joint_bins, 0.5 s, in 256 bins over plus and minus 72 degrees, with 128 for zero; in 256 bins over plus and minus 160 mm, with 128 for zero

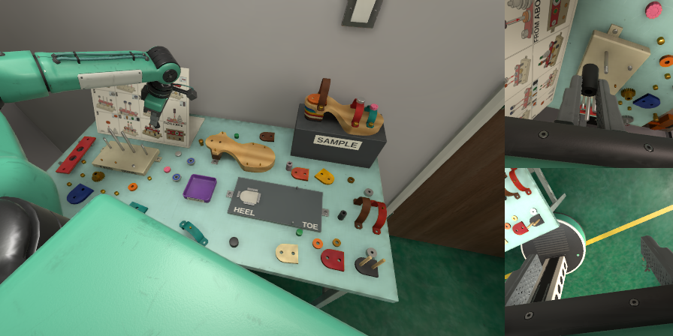R joints 147 61 -120 98 -62 108 -146, 495 -413 522, 0 0 -100, 0 -100 0, 110. L joints 98 74 -113 98 73 -93 -42, 503 592 162, -16 39 -91, -92 -39 -1, 16. Torso joints 680. Base. Head 27 52. Camera 121 35 664, 55 28 -79, 46 -89 0

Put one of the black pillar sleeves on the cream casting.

128 128 128 128 128 128 128 255 121 139 127 127 127 132 137 0 128 128 128 128 128 128
